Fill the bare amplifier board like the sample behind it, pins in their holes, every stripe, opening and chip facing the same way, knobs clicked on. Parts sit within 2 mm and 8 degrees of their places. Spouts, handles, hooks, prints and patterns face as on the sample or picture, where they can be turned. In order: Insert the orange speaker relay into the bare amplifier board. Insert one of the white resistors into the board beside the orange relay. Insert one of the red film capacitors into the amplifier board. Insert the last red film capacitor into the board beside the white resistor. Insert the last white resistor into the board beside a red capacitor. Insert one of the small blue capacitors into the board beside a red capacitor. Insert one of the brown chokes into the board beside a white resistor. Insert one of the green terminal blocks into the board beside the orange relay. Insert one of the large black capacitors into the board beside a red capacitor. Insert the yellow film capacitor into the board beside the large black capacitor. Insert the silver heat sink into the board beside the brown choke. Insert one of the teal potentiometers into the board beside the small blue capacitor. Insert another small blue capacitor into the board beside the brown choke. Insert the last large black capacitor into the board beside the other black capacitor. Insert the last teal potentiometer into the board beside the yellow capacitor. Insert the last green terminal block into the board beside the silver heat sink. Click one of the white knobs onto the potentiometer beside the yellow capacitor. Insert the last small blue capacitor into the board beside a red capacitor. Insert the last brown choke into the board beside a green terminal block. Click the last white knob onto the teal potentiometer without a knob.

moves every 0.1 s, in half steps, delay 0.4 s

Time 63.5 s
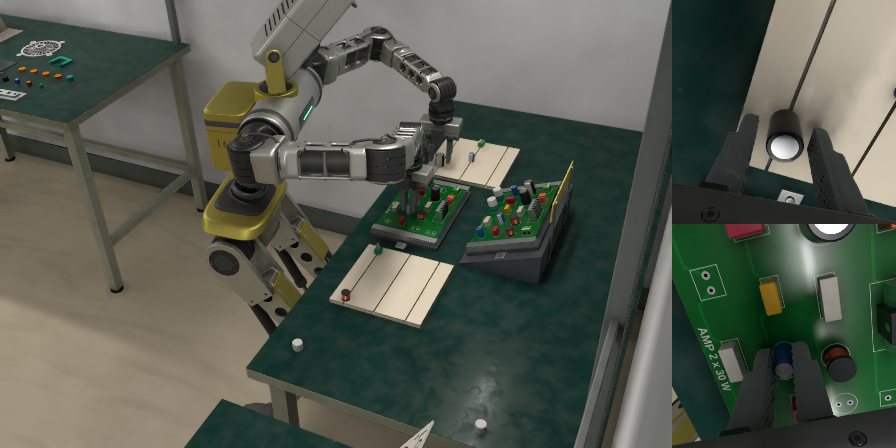C536 R531784649500600500590500456014e513707583 L558785709500600500594500466039e517720768

hold
hold
R500498500
R500490500 L500494500
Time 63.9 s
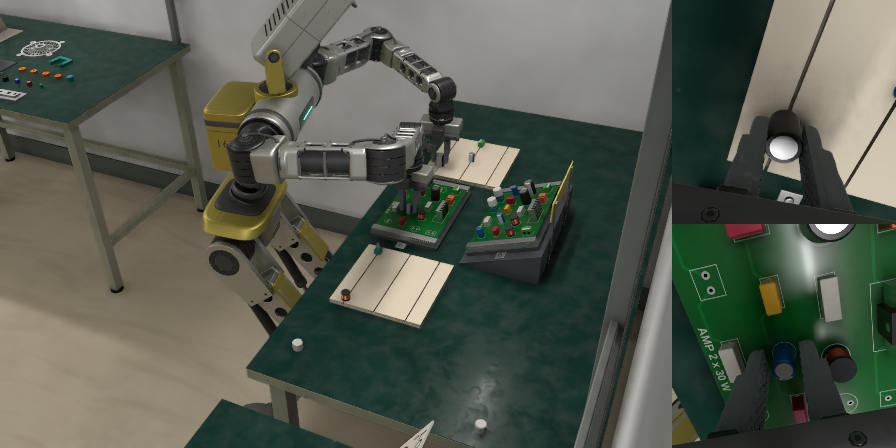C536 R531784649500600500590500456024e513707583 L558785709500600500594500466024e517720768

R499476499 L500484500
R496454493 L498466493
R491434483 L500452480500502500500
R476432458 L496450452500504500500
R460444434500502500508 L494458422500506500500
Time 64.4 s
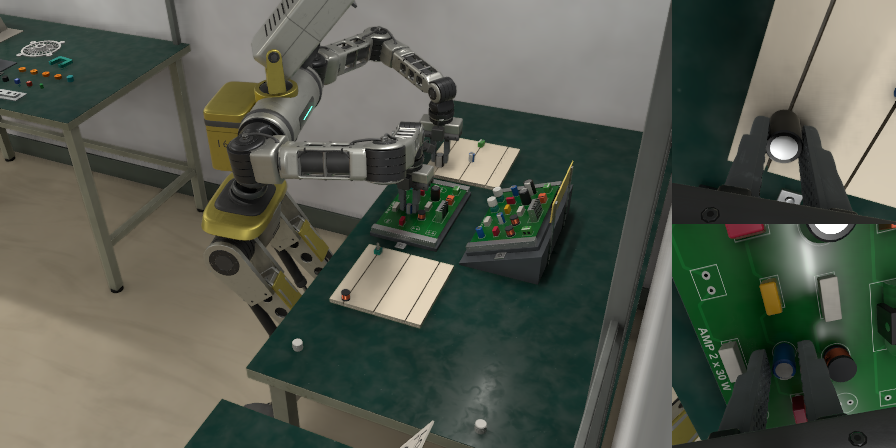C536 R531783649500600500590500456022e513707583 L558785709500600500594500466024e517720768

R449470415 L489478398500508500500
R443498404 L489496387500510500500e565506421
R441524399 L489512393500510500500e559506415
R443542406 L492522410500508500500
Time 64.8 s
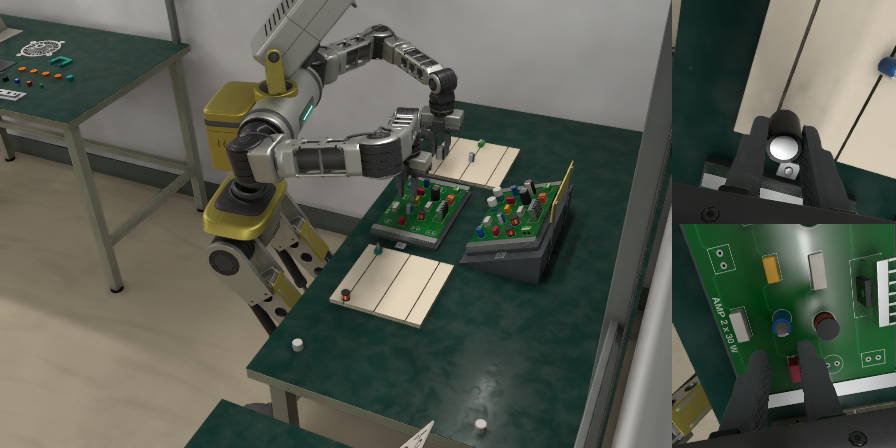C536 R529771645500600500590500456022e510700577 L557776705500600500593500464024e519718766

R453552427e448520439 L496528441
R468550450 L496528469500502500500
R484532473 L498520490
R496514490
